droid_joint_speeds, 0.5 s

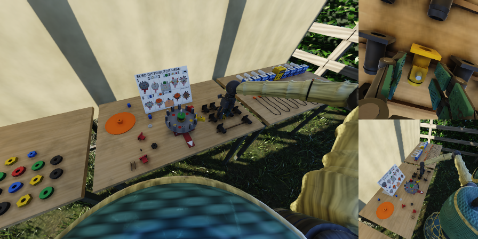R joints 106 56 55 100 96 68 22, 741 -378 848, 0 0 -100, 32 -95 0, 50. Torso joints 646. Base. Head -4 48. Camera 129 -6 1493, 67 -4 -74, -6 -100 0

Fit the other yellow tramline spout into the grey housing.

[-0.03, -0.01, -0.01, -0.01, -0.01, -0.04, 0.00, 0.55, 0.000, 0.000, 0.000, 0.000, 0.00, 0.00]
